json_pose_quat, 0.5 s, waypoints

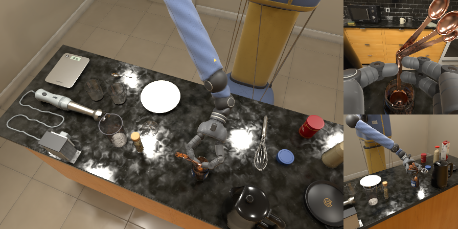R 1108 -102 155, 96 -5 -28, -6 -100 -3, 4, tips 0 -16 159, 15 11 160, -15 10 161. Camera 1410 -52 1032, -46 -22 -86, -37 93 -4
{"arm": {"position": [1.108, -0.102, 0.155], "rotation": [0.006, 0.800, -0.032, 0.599], "gripper": 0.004, "thumb": [0.000, -0.016, 0.159], "index": [0.015, 0.011, 0.160], "middle": [-0.015, 0.010, 0.161]}}

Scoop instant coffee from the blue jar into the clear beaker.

{"arm": {"position": [1.113, -0.102, 0.145], "rotation": [0.011, 0.861, -0.030, 0.507], "gripper": 0.000, "thumb": [0.000, -0.013, 0.158], "index": [0.015, 0.006, 0.158], "middle": [-0.015, 0.008, 0.159]}}
